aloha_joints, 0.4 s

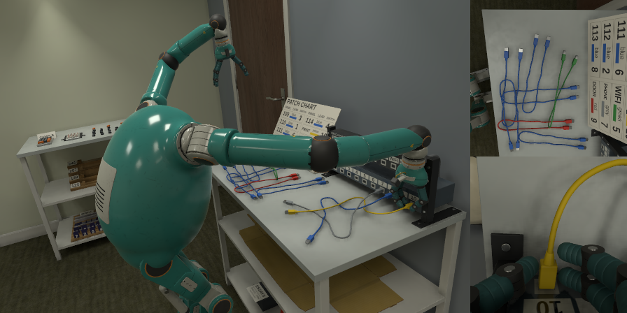R joints 73 78 -50 50 95 -82 -98, 558 -573 855, 11 9 -99, 6 99 10, 15, tips 0 -17 146, 12 15 147, -12 15 147. L joints 146 71 -80 92 -64 111 40, 457 206 1234, 17 5 -98, 95 -27 15, 126, tips 0 75 145, 12 -74 147, -12 -74 147. Torso joints 423. Base. Camera -347 -1053 1413, 49 80 -35, 82 -56 -11
[2.557, 1.244, -1.396, 1.598, -1.115, 1.931, 0.699, 1.00, 0.000, 0.075, 0.145, 0.012, -0.074, 0.147, -0.012, -0.074, 0.147, 1.277, 1.369, -0.872, 0.878, 1.661, -1.433, -1.715, 0.12, 0.000, -0.017, 0.146, 0.012, 0.015, 0.147, -0.012, 0.015, 0.147, 0.423, 0.000, 0.000, 0.000]

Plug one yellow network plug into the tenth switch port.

[2.557, 1.244, -1.396, 1.598, -1.115, 1.931, 0.699, 1.00, 0.000, 0.075, 0.145, 0.012, -0.074, 0.147, -0.012, -0.074, 0.147, 1.277, 1.369, -0.871, 0.875, 1.662, -1.434, -1.718, 0.03, 0.000, -0.011, 0.146, 0.012, 0.010, 0.147, -0.012, 0.010, 0.147, 0.423, 0.000, 0.000, 0.000]
